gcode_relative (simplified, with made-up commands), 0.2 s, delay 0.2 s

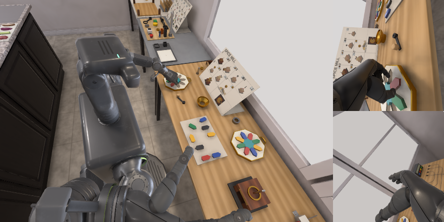R 142 -295 1437, 97 26 3, 26 -97 -2, 96, tips 15 -12 123, 21 106 124, 4 106 125, -13 107 122, -28 104 102. L 465 453 864, 40 28 -87, -58 81 0, 19, tips 14 -23 124, 15 -71 125, 7 -44 70, -10 -40 62, -21 -39 56. Base. Camera 41 -303 1695, 27 51 -82, 92 -38 6

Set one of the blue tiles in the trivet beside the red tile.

T2 G91 G1 X6.4 Y-42.8 Z15.7 A0.1 B-0.1 C-3.8 S19.5
T2 M100 (ring) 0.0 -0.1 1.1
T2 M100 (little) -0.3 0.1 1.6
